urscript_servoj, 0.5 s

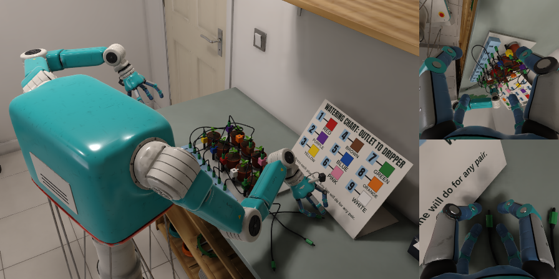R joints 28 17 -10 76 -23 -97 -141, 521 -439 43, 17 -68 -72, -80 33 -50, 35, tips 0 -24 124, 25 0 123, 0 25 123, -25 0 123. L joints 35 77 -30 126 93 -65 -84, 395 254 237, 22 -49 -84, 74 65 -18, 99, tips 0 56 123, 56 0 123, 0 -56 123, -56 0 124. Torso joints 526. Base. Camera -406 -787 1003, 60 54 -59, 67 -74 0
servoj([0.4894, 0.2926, -0.1696, 1.3347, -0.4049, -1.6914, -2.4687]) # right
rq_move(184) # right
set_thumb([0.000, -0.024, 0.124]) # right
set_index([0.025, 0.000, 0.123]) # right
set_middle([0.000, 0.025, 0.123]) # right
set_ring([-0.025, 0.000, 0.123]) # right
servoj([0.6061, 1.3453, -0.5275, 2.2075, 1.6159, -1.1357, -1.4726]) # left
rq_move(55) # left
set_thumb([0.000, 0.056, 0.123]) # left
set_index([0.056, 0.000, 0.123]) # left
set_middle([0.000, -0.056, 0.123]) # left
set_ring([-0.056, 0.000, 0.124]) # left
set_torso([0.526])
set_base([0.000, 0.000, 0.0000])

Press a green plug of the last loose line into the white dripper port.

servoj([0.4718, 0.2858, -0.1880, 1.3296, -0.4049, -1.6595, -2.4643]) # right
rq_move(205) # right
set_thumb([0.000, -0.019, 0.124]) # right
set_index([0.019, 0.000, 0.123]) # right
set_middle([0.000, 0.020, 0.124]) # right
set_ring([-0.020, 0.000, 0.123]) # right
rq_move(54) # left
set_ring([-0.056, 0.000, 0.123]) # left
set_base([0.000, 0.000, 0.0001])
